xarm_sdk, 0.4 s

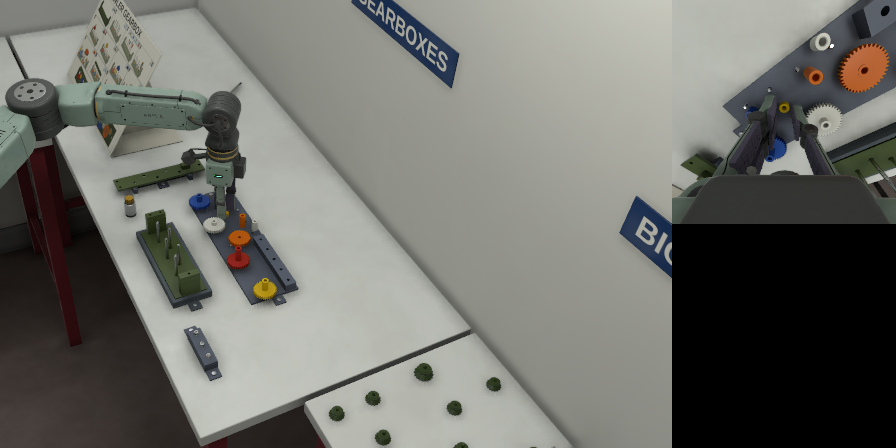R 790 -141 826, 0 0 -100, -85 -53 0, 19. Base. Camera -121 -1043 1921, 63 41 -66, 61 -78 9
arm.set_servo_cartesian([789.9, -141.1, 826.4, -179.9, 0.0, -57.9])
arm.set_gripper_position(134)
base.move(0.0, 0.0, 0.0)

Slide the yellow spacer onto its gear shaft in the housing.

arm.set_servo_cartesian([789.9, -141.0, 826.6, -179.9, 0.0, -57.9])
arm.set_gripper_position(64)
base.move(-0.2, 0.0, 0.0)
